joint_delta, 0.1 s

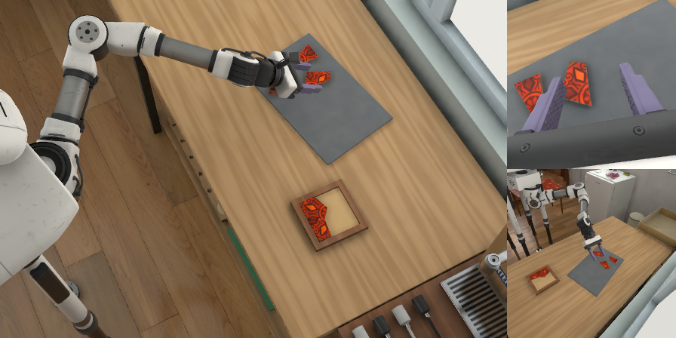R joints -42 105 97 101 121 41 -59, 915 -135 79, 75 -29 -60, -36 -93 0, 60. Torso joints 476. Camera 110 -835 1716, 29 33 -90, 74 -67 -1

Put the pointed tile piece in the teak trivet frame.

R519497511462536549430500
